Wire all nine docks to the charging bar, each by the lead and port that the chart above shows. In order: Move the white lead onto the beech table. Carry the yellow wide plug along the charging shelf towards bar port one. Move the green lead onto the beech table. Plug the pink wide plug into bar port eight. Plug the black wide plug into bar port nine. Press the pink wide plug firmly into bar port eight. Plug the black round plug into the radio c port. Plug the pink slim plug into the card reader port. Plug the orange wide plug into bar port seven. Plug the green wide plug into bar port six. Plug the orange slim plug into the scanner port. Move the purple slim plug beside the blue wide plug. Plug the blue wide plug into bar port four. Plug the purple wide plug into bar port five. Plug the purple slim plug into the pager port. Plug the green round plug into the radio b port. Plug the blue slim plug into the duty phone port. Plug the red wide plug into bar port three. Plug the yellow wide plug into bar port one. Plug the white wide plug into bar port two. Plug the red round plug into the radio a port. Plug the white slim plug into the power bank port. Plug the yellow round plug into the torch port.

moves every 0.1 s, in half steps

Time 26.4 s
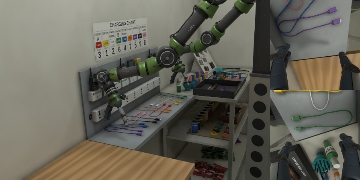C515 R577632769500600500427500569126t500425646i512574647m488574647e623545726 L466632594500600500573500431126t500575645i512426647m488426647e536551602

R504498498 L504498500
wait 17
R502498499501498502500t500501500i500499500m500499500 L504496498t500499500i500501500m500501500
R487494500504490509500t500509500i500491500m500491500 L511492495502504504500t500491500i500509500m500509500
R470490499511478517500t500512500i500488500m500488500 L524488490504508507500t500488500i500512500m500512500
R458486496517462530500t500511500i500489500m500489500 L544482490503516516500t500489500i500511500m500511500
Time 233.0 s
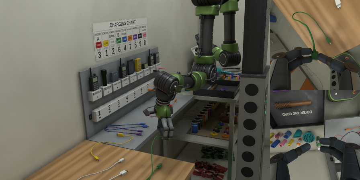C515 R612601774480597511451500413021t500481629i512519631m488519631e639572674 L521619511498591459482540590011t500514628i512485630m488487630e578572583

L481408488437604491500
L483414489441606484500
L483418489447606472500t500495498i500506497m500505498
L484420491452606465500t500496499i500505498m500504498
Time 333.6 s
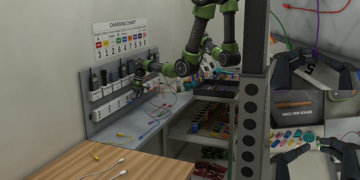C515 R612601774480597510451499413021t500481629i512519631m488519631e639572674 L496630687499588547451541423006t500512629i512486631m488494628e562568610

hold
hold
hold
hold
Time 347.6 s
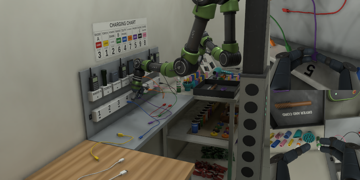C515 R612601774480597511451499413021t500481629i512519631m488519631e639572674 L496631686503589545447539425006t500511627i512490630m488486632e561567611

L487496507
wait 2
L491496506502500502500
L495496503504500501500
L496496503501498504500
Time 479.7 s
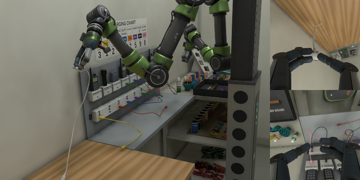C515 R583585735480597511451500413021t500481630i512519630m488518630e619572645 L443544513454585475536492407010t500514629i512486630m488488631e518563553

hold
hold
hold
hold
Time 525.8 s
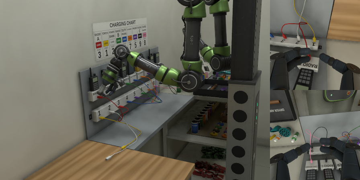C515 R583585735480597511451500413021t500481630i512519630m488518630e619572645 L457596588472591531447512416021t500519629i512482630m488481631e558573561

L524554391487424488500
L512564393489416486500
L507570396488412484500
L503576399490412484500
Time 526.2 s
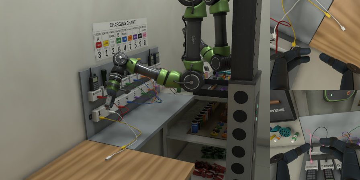C515 R583585735480597511451500413021t500481630i512519630m488518630e619572645 L459607570470595511494510401021t500519629i512482630m488481631e559573561

L499580400492414481500
L497588398494414481500
L497596398498416482500
L496608405499422484500
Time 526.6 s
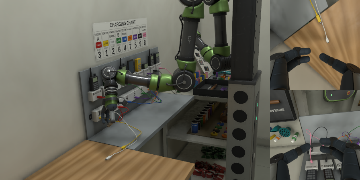C515 R583585735480597511451500413021t500481630i512519630m488518630e619572645 L459623552479598495543505410021t500519629i512482630m488481631e550572562

L498616413501432485500
L498614433500452490500
L500602453501472494500
L501580473500488498500
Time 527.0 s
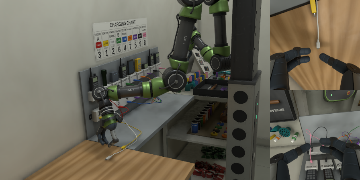C515 R583585735480597511451500413021t500481630i512519630m488518630e619572645 L458642541487599491566502425021t500519629i512482630m488481631e539571561

L501558487
L501532496
hold
hold
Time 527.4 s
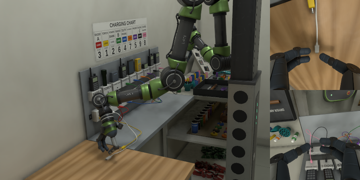C515 R583585735480597511451500413021t500481630i512519630m488518630e619572645 L458648540487599491567502426021t500519629i512482630m488481631e537570560

hold
L506506499500502500500
L508512500500504500500
L510516500500506500500
L508518500500508500500
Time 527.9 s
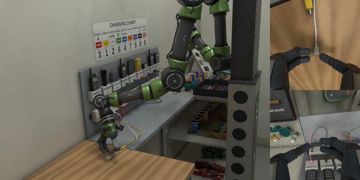C515 R583585735480597511451500413021t500481630i512519630m488518630e619572645 L459650540487599491565502424021t500519629i512482630m488481631e538570560

L508522500
L504528499
L502528500
L500524500
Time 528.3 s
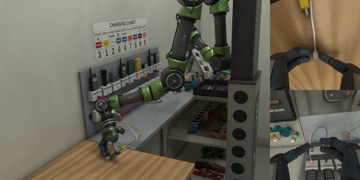C515 R583585735480597511451500413021t500481630i512519630m488518630e619572645 L460655540487599491564502423021t500519629i512482630m488481631e537570560

L502514500
Lt500501501
hold
hold
Lt500498502i500503501m500504500
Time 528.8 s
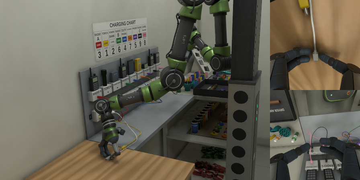C515 R583585735480597511451500413021t500481630i512519630m488518630e619572645 L459655540486599491564502423020t500519628i512482630m488481631e536570560

Lt500497501i500504501m500505500
Lt500496501i500504501m500505500
Lt500496501i500505501m500505500
Lt500496501i500504501m500505500
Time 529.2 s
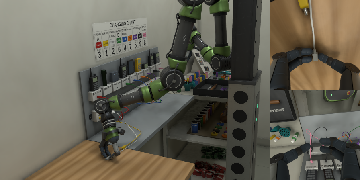C515 R583585735480597511451500413021t500481630i512519630m488518630e619572645 L460655540487599491564502423012t500515628i512486630m488486631e536570560

Lt500496501i500504501m500505500
Lt500501500i500500501m500501499
Lt500497499i500502499m500503498
Lt500494496i500505497m500506496
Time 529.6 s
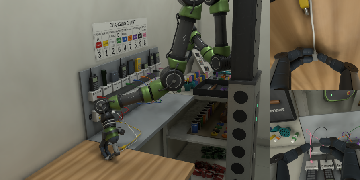C515 R583585735480597511451500413021t500481630i512519630m488518630e619572645 L459655540486599491564502423009t500514628i512488630m488488631e536570560

Lt500491495i500506497m500507496
Li500507497m500507496
hold
Li500506498
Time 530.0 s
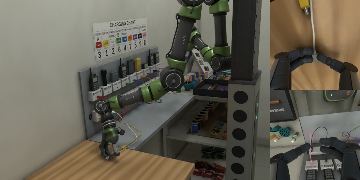C515 R583585735480597511451500413021t500481630i512519630m488518630e619572645 L459656540486599491564502423006t500512627i512489629m488489630e536570560

hold
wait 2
L504488501500506500500
L505472503500512502500
L508444509499524504500t500494497i500505498m500506497
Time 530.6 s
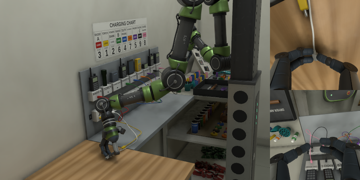C515 R583585735480597511451500413021t500481630i512519630m488518630e619572645 L460653540486599492561502421005t500512627i512489630m488489630e538570560

L512420516497534507500t500496498i500504498m500505498
L519394531496548509500
L526378546494556509500t500495498i500505497m500506497
L534372562494560511500t500494497i500506497
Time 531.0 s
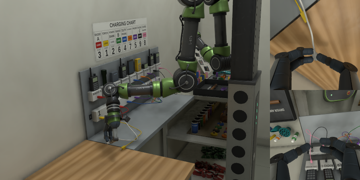C515 R583585735480597511451500413021t500481630i512519630m488518630e619572645 L462638545480598494540503409006t500512627i512489630m488489630e551572561

L538374574494562511500t500493496i500507496m500507496
L540380584497562513500
L542386591499562513500
L543392597502560510500
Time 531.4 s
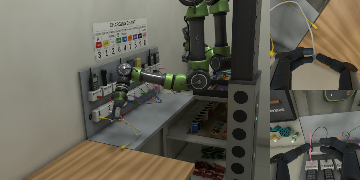C515 R583585735480597511451500413021t500481630i512519630m488518630e619572645 L469615561471596501501502400005t500511627i512489630m488489630e567572559

L544398603504560509500
L545406609506558507500
L546412613508556507500
L547420619509552504500
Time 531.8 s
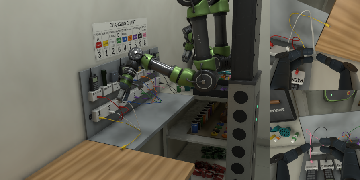C515 R583585735480597511451500413021t500481630i512519630m488518630e619572645 L476599579469594514468503405005t500511627i512489630m488489630e574571555

L546428623511548504500
L548440629513542501500
L550452632512536499500
L550468639512532498500
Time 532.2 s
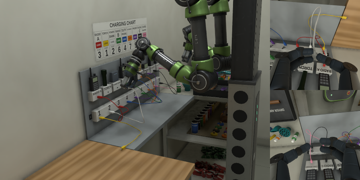C515 R583585735480597511451500413021t500481630i512519630m488518630e619572645 L483590599472593525448507415005t500511627i512489630m488489630e570572552

L546486642511528494500
L538512643510524490500
L525534640508518488500
L497554629505510487500
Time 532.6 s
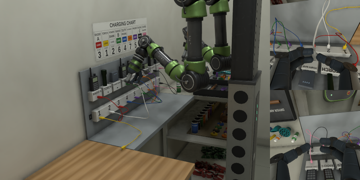C515 R583585735480597511451500413021t500481630i512519630m488518630e619572645 L490591623480592532437513423005t500511627i512489630m488489630e562573558

L469564615503502487500
L447562589501496487500
L440552564500492490500
L445534538501490494500
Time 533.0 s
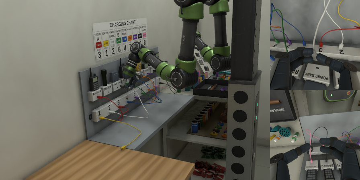C515 R583585735480597511451500413021t500481630i512519630m488518630e619572645 L481602641487594533439518423005t500511627i512489630m488489630e552572570

L459522521
L477510509500494500500
L490504502500498500500t500494498i500506497m500506497
Lt500496499i500505498m500505498
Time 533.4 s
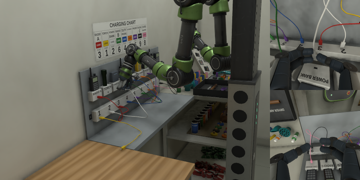C515 R583585735480597511451500413021t500481630i512519630m488518630e619572645 L477604643487594532442519421005t500511627i512489630m488489630e548571574

hold
Lm500506497
Lt500495498
L500498498502500500500
L494492499510504500500
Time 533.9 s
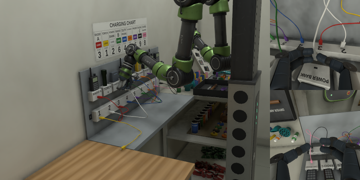C515 R583585735480597511451500413021t500481630i512519630m488518630e619572645 L477604643487594532442519421005t500511628i512489631m488489631e548571574

L484486503518508500500
L480484504522510499500
L480484504520508498500
L486490503514504499500
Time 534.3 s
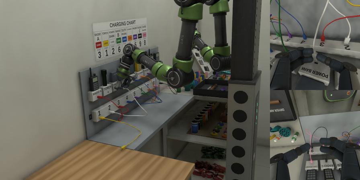C515 R583585735480597511451500413021t500481630i512519630m488518630e619572645 L474602644489590543438528426005t500511628i512489631m488489631e548571573

L491494504
L495500503
L496500503
hold
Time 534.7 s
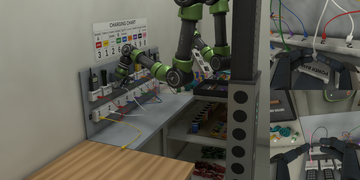C515 R583585735480597511451500413021t500481630i512519630m488518630e619572645 L472602645490588546438530428005t500511628i512489631m488489631e547571573

hold
hold
L498498498t500493496i500507496m500507496
L496498499502500500500i500508496m500508496
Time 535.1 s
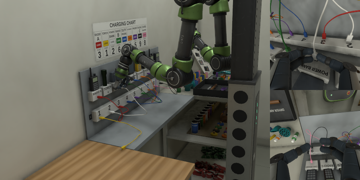C515 R583585735480597511451500413021t500481630i512519630m488518630e619572645 L472602645490588546438530428005t500511628i512489631m488489631e547571573

L496498501504500497500
L496498501505500497500t500492495i500509495m500509495
L496498503500500500500t500490494m500510494
L495498503495500505500t500489493i500511494m500511493
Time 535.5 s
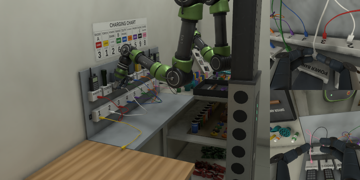C515 R583585735480597511451500413021t500481630i512519630m488518630e619572645 L472602645491588547438532428005t500511627i512489631m488489631e547571573

hold
hold
hold
hold
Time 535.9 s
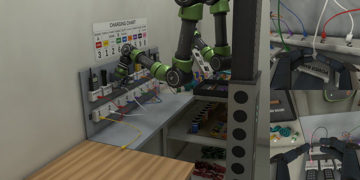C515 R583585735480597511451500413021t500481630i512519630m488518630e619572645 L472601645489589545438529427005t500511627i512489631m488489631e546571574

L494500501504500497500t500486490i500514492m500514491
L493500504505500497500t500485489i500515491m500515490
L491498504502500500500
L491498506496500503500
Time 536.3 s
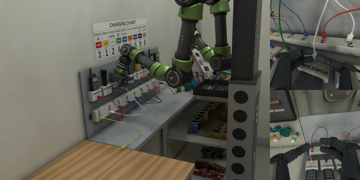C515 R584585735480597511451500413021t500481630i512519630m488518630e619572645 L471602645490588546438531428005t500511627i512489631m488489631e546571574

L491498506
L489500506500500500500
hold
hold
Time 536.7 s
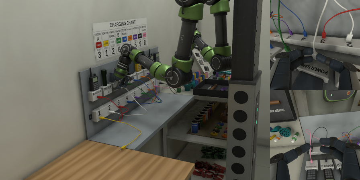C515 R584585735480597511451500413021t500481630i512519630m488518630e619572645 L471602645490589545438530428005t500511627i512489631m488489631e546571574

hold
L489500506504500499500
L489500506506500499500
L487500507504500499500
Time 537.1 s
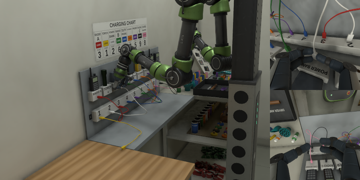C515 R584585735480597511451500413021t500481630i512519630m488518630e619572645 L471602645491588547438532428005t500511627i512489631m488489631e546571574

L488500509498500502500
hold
hold
hold
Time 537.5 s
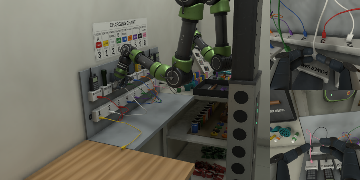C515 R584585735480597511451500413021t500481630i512519630m488518630e619572645 L471602645490588546438531428005t500511627i512489631m488489631e546571574

L491500506506500501500
L495502503512498499500
L495502503518498498500
L495502503516498499500
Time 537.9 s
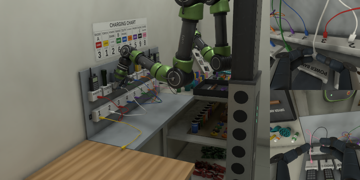C515 R584585735480597511451500413021t500481630i512519630m488518630e619572645 L471602645490585552439536430005t500511627i512489631m488489631e547571572

L493500506
L491500506500498502500
L489500508498500502500
L488500509
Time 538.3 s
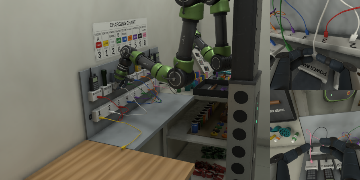C515 R584585735480597511451500413021t500481630i512519630m488518630e619572645 L471602645489584553439536430005t500511627i512489631m488489631e548571571

hold
L489500506502500500500
L493500506
hold
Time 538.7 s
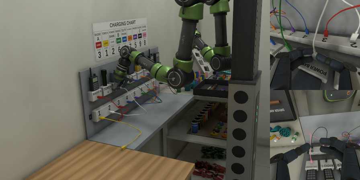C515 R584585735480597511451500413021t500481630i512519630m488518630e619572645 L470602646489584554439537430005t500510626i512489631m488489631e548571572

hold
hold
L496500503
L500498500
L502498498
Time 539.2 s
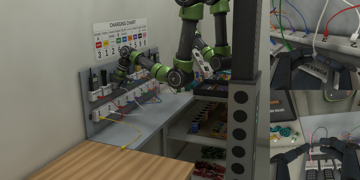C515 R584585735480597511451500413021t500481630i512519630m488518630e619572645 L470602646489584554439537430005t500511627i512489631m488489631e548571571

L504498497
hold
hold
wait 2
L504498497
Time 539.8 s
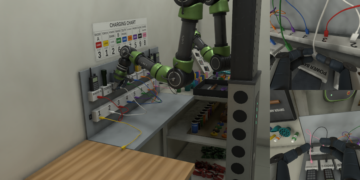C515 R583585735480597511451500413021t500481630i512519630m488518630e619572645 L470602646489584554439537430005t500511627i512489631m488489631e548572571

L505498495
hold
hold
L504498497t500485490
Lt500490494i500510494m500510493
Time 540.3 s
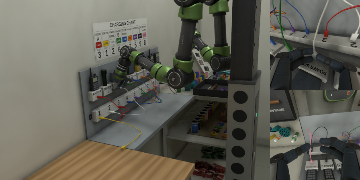C515 R583585735480597511451500413021t500481630i512519630m488518630e619572645 L470602646489584554439537430005t500510627i512489631m488489631e548572571

L502498498t500501500i500500498m500500497
Lt500508503i500494500m500493499
L504498497500500502500t500510503i500492500m500492499
L503496495501500504500t500509503i500493501m500492501
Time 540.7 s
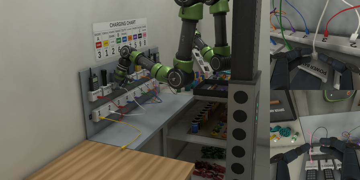C515 R583585735480597511451500413021t500481630i512519630m488518630e619572645 L471602645489584554439537430018t500518629i512483631m488483630e548572571

L507494492503500505500t500504501i500496500m500497501
L508488488506500509500i500499500
L512482481509500512500t500499500
L517474474510500516500i500501500
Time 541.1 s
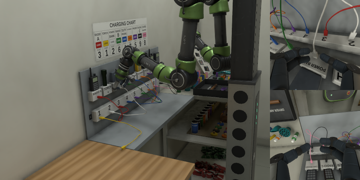C515 R583585735480597511451500413021t500481630i512519630m488518630e619572645 L472600644485582556437536431022t500520630i512481631m488481631e551572568

L522472471510500520500
L523474473510500520500
L518482480
L510490490506500507500
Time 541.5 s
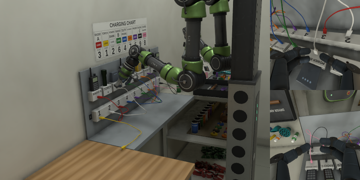C515 R583585735480597511451500413021t500481630i512519630m488518630e619572645 L475595640477576560433533433021t500520630i512482631m488481631e559573561

hold
hold
L500500498
L503498495
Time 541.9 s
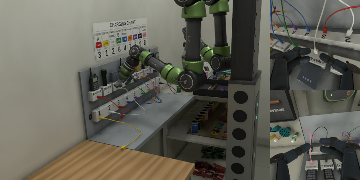C515 R583585735480597511451500413021t500481630i512519630m488518630e619572645 L475595640476575561433533433021t500520630i512482631m488481631e560573560

L518496480498498500500
L535492460498492500500
L548500429491476498500
L553508401485456495500
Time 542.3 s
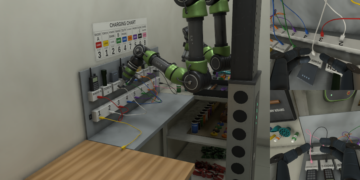C515 R583585735480597511451500413021t500481630i512519630m488518630e619572645 L480595632472577557439531427021t500520630i512482631m488481631e564572556

L549522383480436492500
L544532376477422488500
L535542374479414486500
L530548369482412483500
